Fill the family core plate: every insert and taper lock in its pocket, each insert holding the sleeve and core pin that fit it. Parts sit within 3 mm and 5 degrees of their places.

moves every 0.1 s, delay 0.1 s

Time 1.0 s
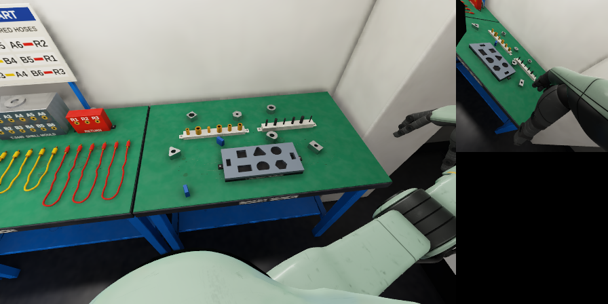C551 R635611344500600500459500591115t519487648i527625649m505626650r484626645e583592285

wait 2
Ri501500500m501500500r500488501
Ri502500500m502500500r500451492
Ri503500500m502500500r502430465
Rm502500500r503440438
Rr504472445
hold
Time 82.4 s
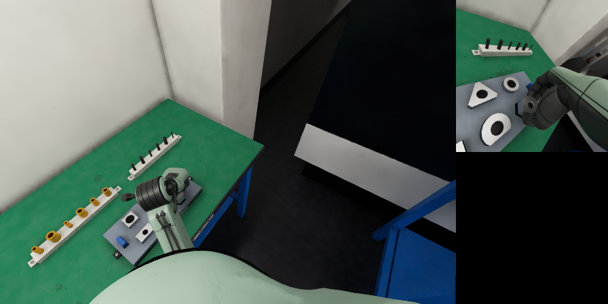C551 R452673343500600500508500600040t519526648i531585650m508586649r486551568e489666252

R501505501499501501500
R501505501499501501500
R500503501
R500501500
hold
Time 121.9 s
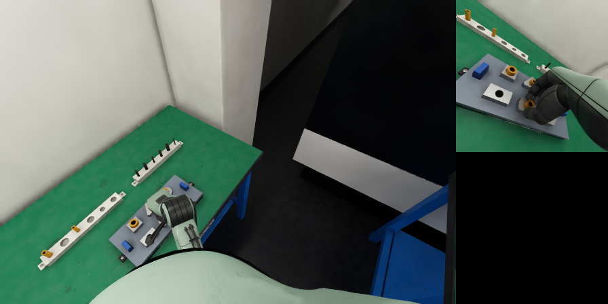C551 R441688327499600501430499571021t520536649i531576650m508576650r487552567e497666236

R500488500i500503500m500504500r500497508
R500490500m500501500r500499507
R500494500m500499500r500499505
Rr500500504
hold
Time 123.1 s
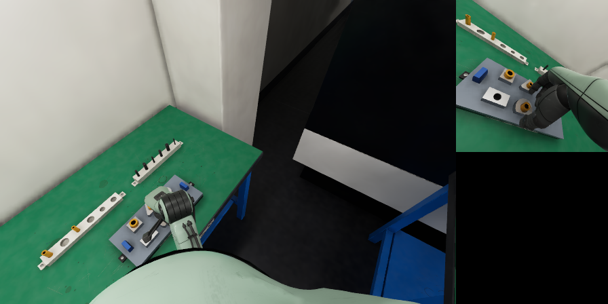C551 R441683327500600500430500571055t519508651i527607652m506558623r487549579e496666239

Rm501499487
Rt500496499m500498494
Ri499500500
R498500500500499500500t500507501i499498500
R491500497t500511501i499495501
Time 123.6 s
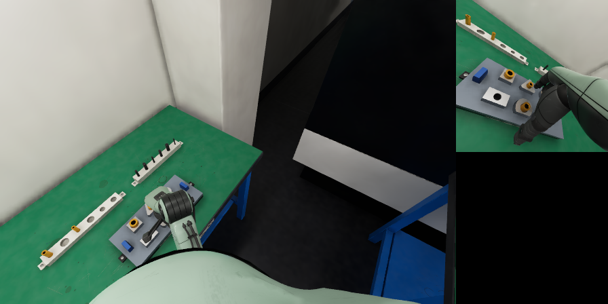C551 R441683327500600500430500571083t519487647i520625648m508553590r487549579e496666239

R481499494500498500500t500513501i500493501
R467499490500496500500t500511500i500491501
R456499487500495500500t500511500i500490501
R450498486500495500500t500511500i500490500
R449498485500495500500t500511500i500489500
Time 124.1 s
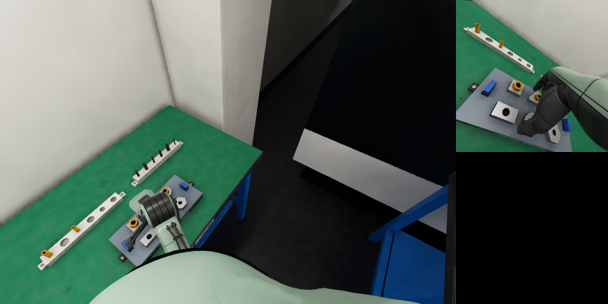C551 R428683323500600500426500567059t520504649i520613650m508552590r487549579e494667243

R449498484500494501500t500511500i500489500
R449498484500494501500t500511500i500489500
R449498485500495501500t500510500i500489500
R449499485499495501500t500508500i500489500
R448499485499494501500t500508500i500489500
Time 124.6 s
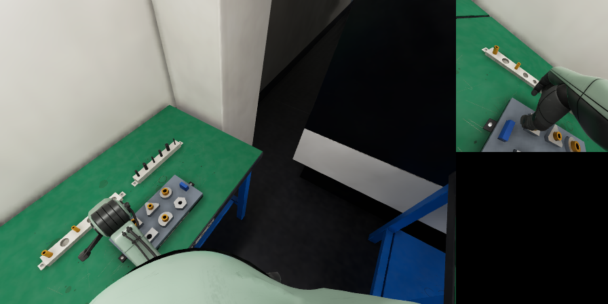C551 R399682314501600501419501559034t520521649i520596650m508552590r487549579e483665251

R448498486500494501500t500509500i500489500
R449498485500495501500t500504500i500493500
R449498485500495502500t500503499i500495499m500500499
R449498485500494502500t500499500i500498500m500501500
R450498486500494501500t500503500i500496500
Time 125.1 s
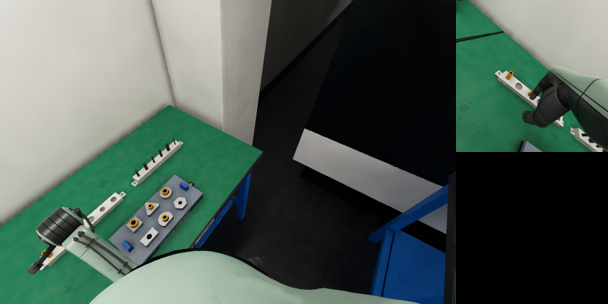C551 R371681306501600500414501551018t520530649i520583650m508552589r487549579e466661258

R453501487500495501500t500502500i500497500
R458504488500496501500t500510498i501490498m500500497r500500497
R470506491500497501500t500501500i500499500m500499500r500500501
R482507495t500502500i500497500m500499500r500499500
R492505499t500496501i500504501m500500502r500500502
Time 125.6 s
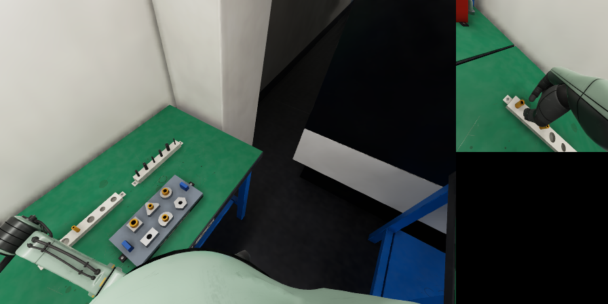C551 R347682299501600500410501543008t520537648i521575649m508552588r487549578e451655260

Ri500502500
R501500500500499501500
R501500500
hold
Rt500502500
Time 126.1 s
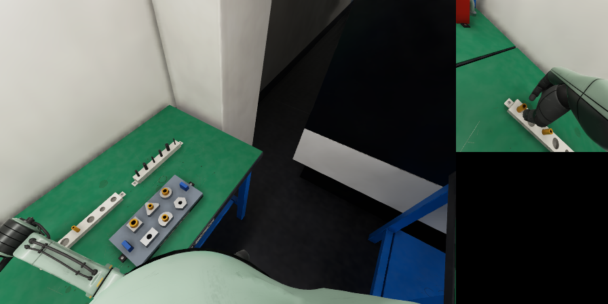C551 R345684298500600500409500542013t520533648i521579650m508552590r487549580e450654260

R500504499t500503500i500499500
R499508498t500507499i500494499m500500498r500500498
R499511498t499500500i500501500m500501500r500499500
R499512498t500504499i500497499m500500499r500500499
R500511499500501500500t500497501i500502501m500500501r500500501
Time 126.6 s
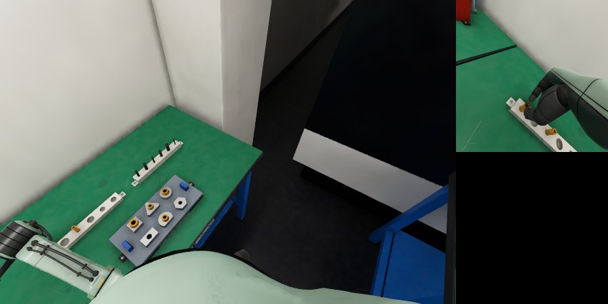C551 R344688298500600500409500542009t519537648i521577649m508553589r487548579e450655259

R500509500
R500505500
Rt500499500
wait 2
Rt500505500i500496500
Ri500494500
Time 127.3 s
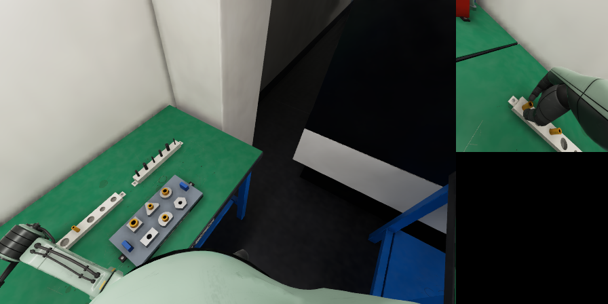C551 R344691297500600500409500542011t519535649i521578650m508552589r487548580e451655259

Rt500505500i500494500
Rt500505500i501494500
Rt500502500i500499500
Rt501503499i501495499m500500499r500500499
Rt501505498i501493498m500500496r500500496
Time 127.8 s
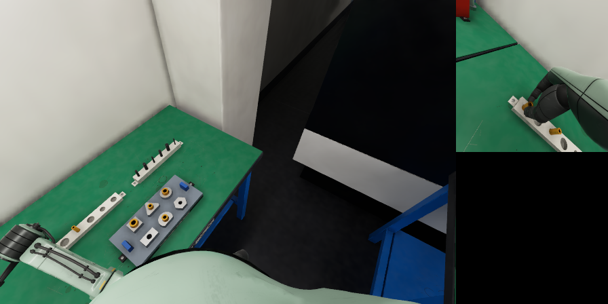C551 R344691297500600500409500542003t519540649i521573651m508552589r487548580e451655259

Rt500507498i501492498
R500496500m500500496r500500496
R500488500m500500496r500500497
R505480501m500500496r500500497
R512473502500499500500
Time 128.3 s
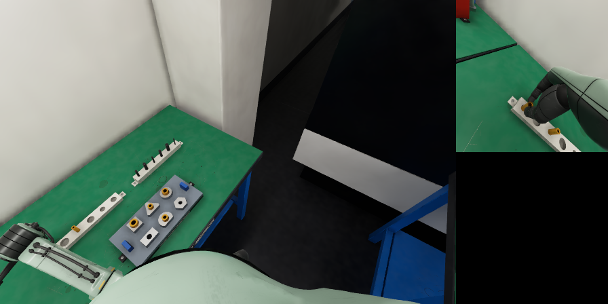C551 R344689297500600500409500542003t519540649i521572651m508553584r487549575e451655259

R525474504500498500500m500500497r500501498
R539480506499498500500
R548487508499497499500
R551493509500497499500t501506499r500501499
R552498508500497499500
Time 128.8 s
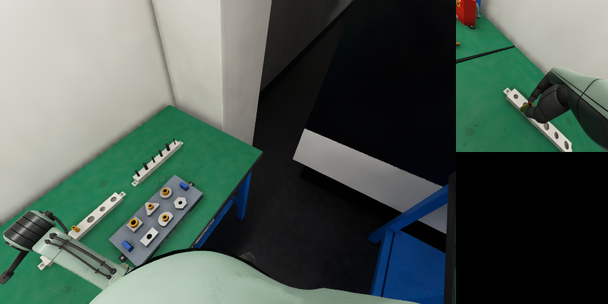C551 R360677300499600500408499539003t519540649i521571651m508553580r487550572e459659259

R552499508499497499500
R552498509499497499500
R553499509500497499500
R553499509500497499500
R552499509499497499500
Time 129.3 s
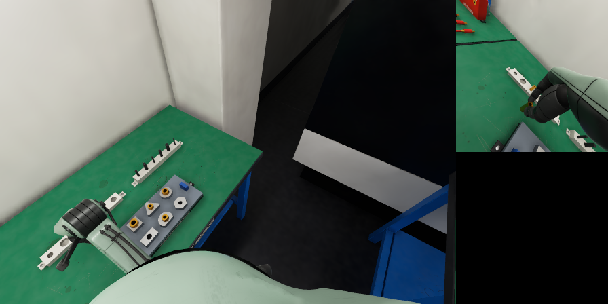C551 R389676304499600500406499534003t519540649i521571651m508553580r487550571e478664255

R552499508499497499500
R552499508500497499500
R550500508500497498500
R546502508500497498500
R537503506500497499500
